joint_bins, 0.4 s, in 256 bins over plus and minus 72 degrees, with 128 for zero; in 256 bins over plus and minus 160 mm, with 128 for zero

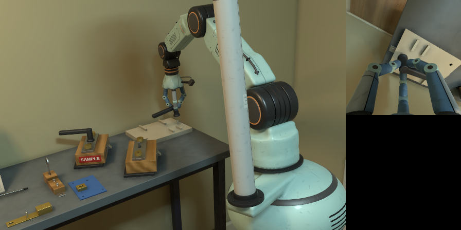R joints 20 44 70 -1 59 -95, 575 -220 107, -1 -5 -100, 25 97 -5, 15, tips 0 -14 145, 14 8 146, -15 8 146. Torso joints 294. Base. Camera -555 888 654, 68 -65 -35, -71 -70 -6

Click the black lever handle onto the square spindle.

116 109 156 130 119 157 1 128 128 128 128 128 128 128 128 128 128 128 128 128
